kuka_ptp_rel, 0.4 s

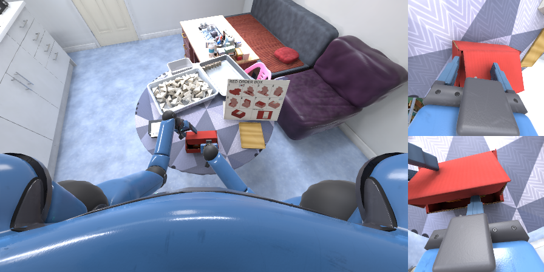R joints -37 -8 104 -20 -68 36, 449 -28 104, 56 2 -83, 5 -100 1, 0. L joints -4 15 80 24 -88 9, 541 93 99, 8 -41 -91, 5 -91 42, 75. Torso joints 740. Base. Head 0 62. Camera 91 0 897, 47 0 -88, 0 -100 0

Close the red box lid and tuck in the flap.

R: PTP_REL {A1 1.95, A2 2.79, A3 -1.70, A4 6.03, A5 -7.79, A6 -3.89}
L: PTP_REL {A1 -4.84, A2 1.05, A3 -0.43, A4 -9.79, A5 -0.81, A6 4.97}
L: GRIP(74.7)
